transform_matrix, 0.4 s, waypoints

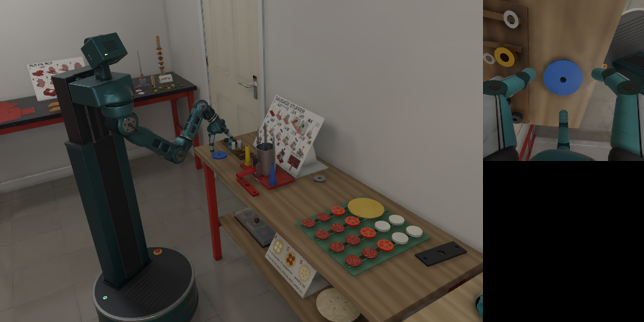R 205 478 49, 0 0 -100, -79 -62 0, 102, tips 0 -59 152, 51 30 153, -51 30 153. Base. Camera 1282 -978 906, -48 74 -46, 85 52 -5
matrix: 0.615 -0.788 -0.002 0.205 -0.788 -0.615 0.003 0.478 -0.003 0.000 -1.000 0.049; gripper: 0.102; thumb: 0.000 -0.059 0.152; index: 0.051 0.030 0.153; middle: -0.051 0.030 0.153
base: 0.000 0.000 0.000

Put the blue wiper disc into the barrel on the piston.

matrix: 0.615 -0.788 -0.002 0.206 -0.788 -0.615 0.002 0.479 -0.003 0.000 -1.000 0.013; index: 0.052 0.030 0.153; middle: -0.052 0.030 0.152
